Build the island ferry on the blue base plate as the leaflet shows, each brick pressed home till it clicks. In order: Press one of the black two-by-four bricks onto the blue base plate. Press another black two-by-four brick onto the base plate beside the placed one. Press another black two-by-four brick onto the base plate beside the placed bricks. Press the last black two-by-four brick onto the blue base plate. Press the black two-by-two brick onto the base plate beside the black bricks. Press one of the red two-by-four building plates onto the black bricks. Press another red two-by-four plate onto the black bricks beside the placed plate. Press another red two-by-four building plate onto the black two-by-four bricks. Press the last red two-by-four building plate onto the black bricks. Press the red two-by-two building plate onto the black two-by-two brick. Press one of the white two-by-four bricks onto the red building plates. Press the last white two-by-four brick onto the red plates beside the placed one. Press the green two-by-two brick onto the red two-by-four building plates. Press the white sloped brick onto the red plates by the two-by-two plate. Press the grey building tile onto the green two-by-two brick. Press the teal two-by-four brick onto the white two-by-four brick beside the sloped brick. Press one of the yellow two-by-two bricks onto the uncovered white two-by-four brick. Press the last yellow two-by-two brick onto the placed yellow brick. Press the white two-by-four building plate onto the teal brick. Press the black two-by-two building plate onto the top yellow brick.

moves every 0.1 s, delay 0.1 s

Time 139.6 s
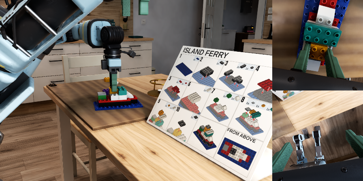C514 R500494415500600501536500407110e493476347 L477566507500600500525500403030e421508561

L501509501
L500513501
L500514501
L500515501
hold
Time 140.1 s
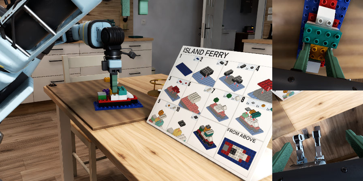C514 R499494414501600501536500407110e493476347 L477567507501600500525500403030e421509562

hold
L501508501e501500500
L501502500500500501514e500496499
L501501500
L500499500500500500500
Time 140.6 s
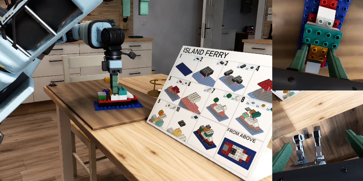C514 R500494415500600500536500407110e493477347 L478567507500600500525500403044e421508561

hold
L500498500
L500491500
L500484503
L498484518
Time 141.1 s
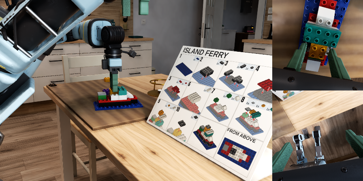C514 R500494415500600501536500407110e493476347 L477563508501600500525500403044e421506561

L494488536500499500500
L492494552500498500500
L491499561500497500500e460507518
L490502564500497500500e460505515
L490503565500497500500
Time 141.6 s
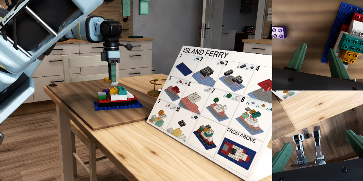C514 R500494415500600501536500407110e493476347 L473560535501600500529499404044e402509569

L491503564
L491504565500498500500
L491503565501497500500
L490504565501497500500e483503502
L491504564501497500500
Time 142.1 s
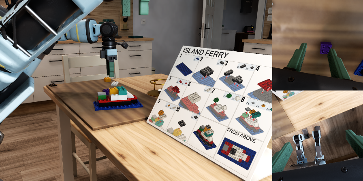C514 R500494415500600501536500407110e493476347 L467562570500600499533499406044e389513572

L491504565501497500500
L491505565500497500500
L491506564500497500500
L492507564e513500499
L492508562501498500500e518499496
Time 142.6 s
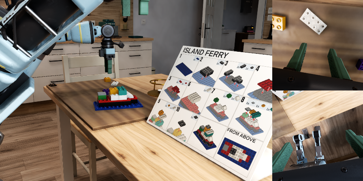C514 R500494415501600501536500407110e493476347 L460565604500600499538499407044e390515572

L493510554502497499500e522501497
L495514543
L499516527501499500500
L501515512
L502510504
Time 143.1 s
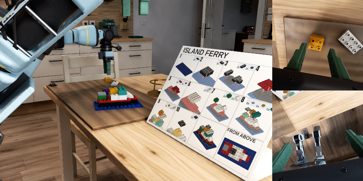C514 R500494415500600501536500407110e493476347 L457572623500600499540499409044e401517571

hold
hold
hold
L500500500
L500501500
L499505499
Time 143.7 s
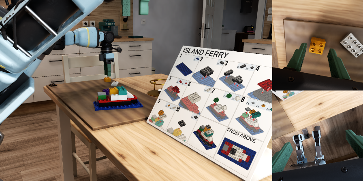C514 R500494415500600501536500407110e493476347 L457573624500600500540500409044e401518571

L498510499501499500500
L498513500
L499514501500500500500
L501510500
hold
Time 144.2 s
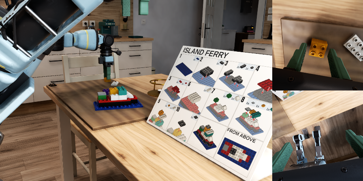C514 R500494415500600501536500407110e493476347 L456579624500600500541500409044e400520571

hold
L499500500
hold
L500500500500500500475
hold
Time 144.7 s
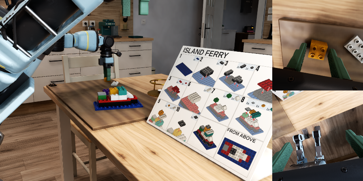C514 R500494415500600501536500407110e493476347 L457579624500600500541500409044e400520571

hold
hold
L500498499
L501490492
L502481482
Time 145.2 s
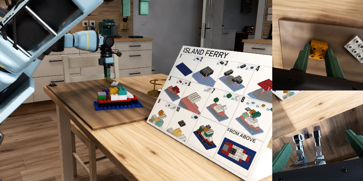C514 R500494415500600501536500407110e493476347 L457578623500600500541500409030e398519571

L505479466500501500500
L507483453500502500500e476491504
L508485444499503501500e480492502
L509486437e485496501
L510487433499503500500e491497502
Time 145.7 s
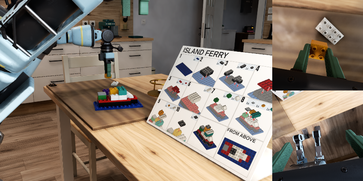C514 R500494415500600501536500407110e493476347 L461569601500600501538501408030e387516573

L510487431499503500500e498495499
L510487431499503500500e505494499
L510488432499503501500e512494498
L510488432499503501500e516492497
L510489431499503501500e524490495
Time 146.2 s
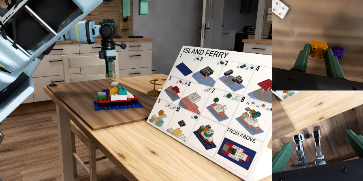C514 R500494415500600501536500407110e493476347 L467562565500600501533501406030e391512572

L510490431499503500500e528489493
L511490431499503500500e532488491
L510490431499503500500e536488488
L510491432499503500500e540487484
L509494438499503501500e539487482
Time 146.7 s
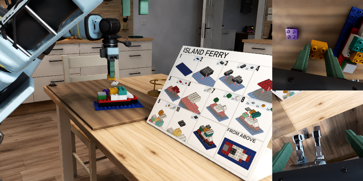C514 R500494415500600501536500407110e493476347 L473556528501600501528500404030e408506567

L508497448
L506503463500502500500
L504509478
L502509490
hold
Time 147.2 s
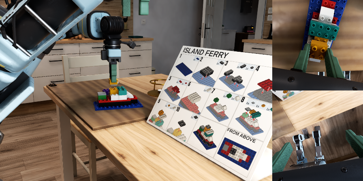C514 R500494415500600501536500407110e493476347 L477557508500600501525501403030e421504561

hold
hold
L501502500499500500500
L501504501
L501506501
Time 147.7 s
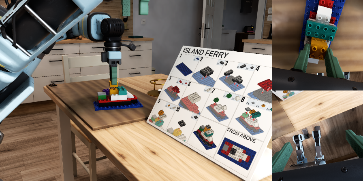C514 R500494415500600501536500407110e493476347 L477559507500600500525500403030e421505561

L500506500
hold
L500501500
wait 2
L501501500
L500502500
L499501500
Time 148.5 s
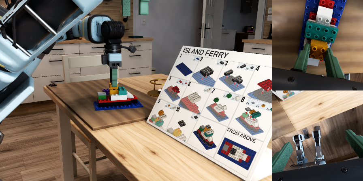C514 R500494415500600501536500407110e493476347 L477561507500600500525500403030e421506561

L498502500
L498505500
L498509500
L498513501
L498514501
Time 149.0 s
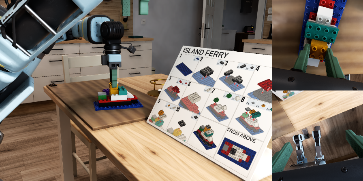C514 R500494415500600501536500407110e493476347 L477562507501600500525500403030e421506561

L498514501
hold
hold
L498508501
L498503500500500501514
L498502500
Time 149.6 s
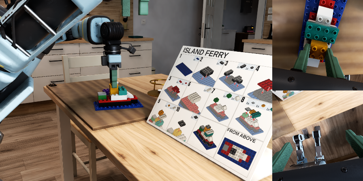C514 R500494415500600501536500407110e493476347 L477562507501600500525500403030e421506562

hold
hold
L500497500
L500490500
L500483503500501500534
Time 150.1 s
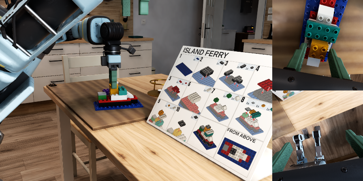C514 R500494415500600501536500407110e493476347 L477560507500600500525500403044e420506562

L499480515500502500500e488489504
L499481530500503500500
L498489547500504500500
L497499559500505500500
L496506564500506500500
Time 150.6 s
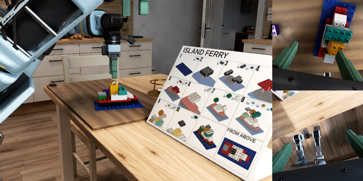C514 R500494415500600501536500407110e493476347 L475554526500600500519499402078e409506567

L497506565500506500500e471511512
L497507564500506500500e474508509
L497508564501506500500e478508507
L497509564501506500500e484508505
L498509564501506500500e488505503
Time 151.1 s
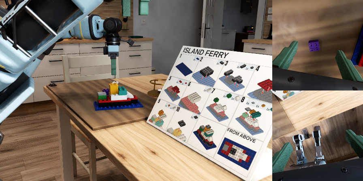C514 R500494415500600501536500407110e493476347 L473557561500600499507499400078e396511571

L497510563500506500500
L498511563501506499500
L498513563501506499500
L498515561501506500500
L498518551501506500500e512504498
